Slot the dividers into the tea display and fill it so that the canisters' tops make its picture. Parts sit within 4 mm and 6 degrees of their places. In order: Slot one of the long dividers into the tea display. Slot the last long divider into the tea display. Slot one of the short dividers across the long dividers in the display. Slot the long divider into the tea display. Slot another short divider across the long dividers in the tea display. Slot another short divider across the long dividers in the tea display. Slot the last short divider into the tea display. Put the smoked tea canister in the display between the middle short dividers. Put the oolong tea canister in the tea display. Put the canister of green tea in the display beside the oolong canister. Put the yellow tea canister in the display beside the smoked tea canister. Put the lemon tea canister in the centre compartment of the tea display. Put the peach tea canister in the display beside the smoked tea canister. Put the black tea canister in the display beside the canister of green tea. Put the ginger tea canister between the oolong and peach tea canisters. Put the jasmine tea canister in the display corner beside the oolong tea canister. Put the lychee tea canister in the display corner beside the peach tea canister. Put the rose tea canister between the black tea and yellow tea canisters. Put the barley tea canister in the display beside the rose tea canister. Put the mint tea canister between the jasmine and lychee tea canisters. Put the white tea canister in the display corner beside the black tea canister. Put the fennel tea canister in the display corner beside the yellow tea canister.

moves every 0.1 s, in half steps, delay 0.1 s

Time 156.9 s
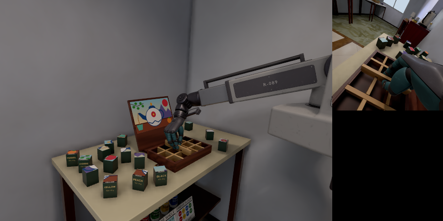C513 R519590447515598485429500429004t515536621i524556621m506556622r493529564l483531556e547534463

R502512507482498507500t503529485i496484494m499485493l500500501
R504514505i497483493
R502516504
R502516501
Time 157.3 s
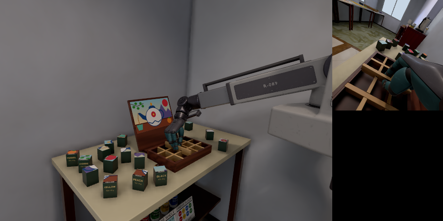C513 R519591447512597477430491429003t515537621i520555621m509555622r492529564l483531557e548538467

R502518501
R502516504
R502516504
R500498503
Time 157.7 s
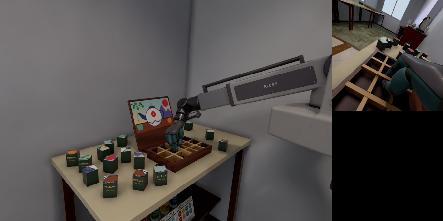C513 R519593447512596477430491429003t514537621i519554621m508554622r492529564l483531557e548540467

hold
hold
hold
hold
Rt503530484m497486492l501500500
